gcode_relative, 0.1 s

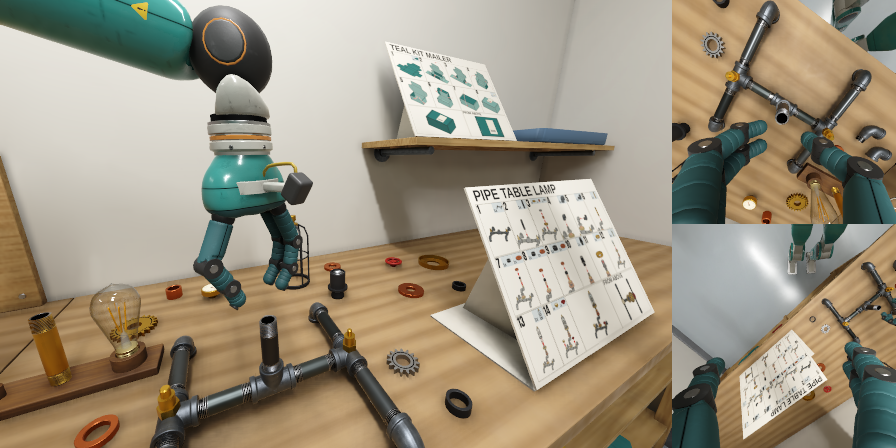R 461 -212 480, 0 0 -100, 0 100 0, 126, tips 0 -75 146, 12 74 147, -12 74 147. L 437 179 169, 2 -1 -100, -93 37 -2, 36, tips 0 27 146, 12 -26 147, -12 -26 147. Base. Head 14 15. Camera 199 23 311, 94 24 -25, 25 -97 0

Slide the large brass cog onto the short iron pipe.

T2 G91 G1 X3.5 Y16.9 Z0.4 A0.0 B0.2 C6.1 S76.2
T2 M100 (thumb) 0.0 6.6 0.1
T2 M100 (index) 0.0 -6.9 0.1
T2 M100 (middle) 0.0 -6.8 0.1
